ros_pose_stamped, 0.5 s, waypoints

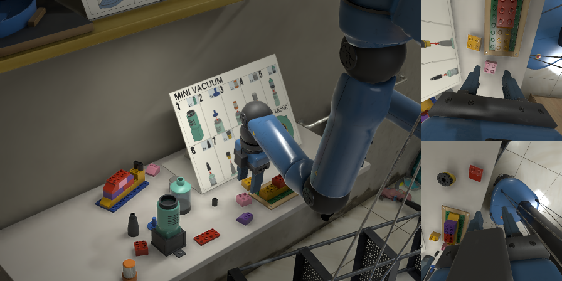R 261 -240 91, 0 0 -100, -95 -30 0, 44. L 440 13 74, 8 -8 -99, -94 34 -10, 49. Base. Camera -319 1255 1132, 49 -68 -54, -80 -60 3
right_pose: {position: {x: 0.2613, y: -0.2403, z: 0.0909}, orientation: {x: -0.806, y: 0.591, z: 0.000, w: 0.000}}
right_gripper: {position: 0.0444}
left_pose: {position: {x: 0.4396, y: 0.0128, z: 0.0742}, orientation: {x: -0.573, y: 0.818, z: -0.056, w: 0.010}}
left_gripper: {position: 0.0494}
base: {forward: 0.0000, left: 0.0000, turn_left: 0.000}

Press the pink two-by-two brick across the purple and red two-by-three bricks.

right_pose: {position: {x: 0.2616, y: -0.2403, z: 0.0908}, orientation: {x: -0.806, y: 0.592, z: 0.000, w: 0.000}}
left_pose: {position: {x: 0.4495, y: 0.0159, z: 0.0526}, orientation: {x: -0.564, y: 0.826, z: 0.000, w: 0.000}}
base: {forward: -0.0001, left: 0.0000, turn_left: 0.000}
